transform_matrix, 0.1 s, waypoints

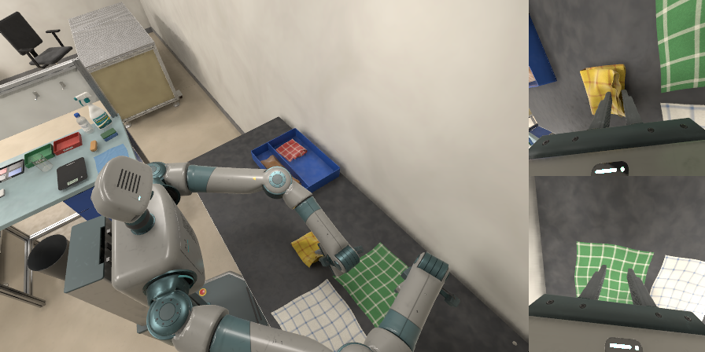R 734 -366 120, 0 0 -100, -98 -18 0, 49. L 561 -92 37, -8 48 -87, 9 -87 -49, 24. Base. Camera 320 -497 1150, 12 63 -77, 93 -35 -13
right matrix: 0.178 -0.984 0.003 0.734 -0.984 -0.178 0.001 -0.366 -0.001 -0.003 -1.000 0.120; gripper: 0.049
left matrix: 0.993 0.089 -0.079 0.561 0.116 -0.869 0.480 -0.092 -0.026 -0.486 -0.873 0.037; gripper: 0.024
base: 0.000 0.000 0.000

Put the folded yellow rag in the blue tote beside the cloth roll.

right matrix: 0.178 -0.984 0.004 0.734 -0.984 -0.178 0.004 -0.366 -0.003 -0.005 -1.000 0.119
left matrix: 0.993 0.091 -0.074 0.562 0.115 -0.894 0.433 -0.100 -0.027 -0.438 -0.898 0.036
base: 0.000 -0.001 0.000
